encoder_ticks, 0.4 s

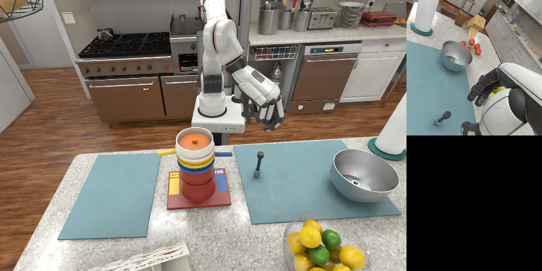R joints -6 -1 96 12 79 -90, 544 181 1212, 0 1 -100, 42 91 1, 46, tips 21 33 176, 34 100 178, 9 100 178, -14 57 94, -30 56 84. Torso joints 529. Base. Camera 1152 64 1653, -76 -9 -64, -9 100 -3
1977,2042,3142,2184,2948,1025,46,21,33,176,34,100,178,9,100,178,-14,57,94,-30,56,84,529,0,0,2048

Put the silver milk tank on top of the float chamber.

1826,2066,3147,2199,2811,1192,46,21,33,176,34,100,178,9,100,178,-14,57,94,-30,56,84,529,0,0,2048
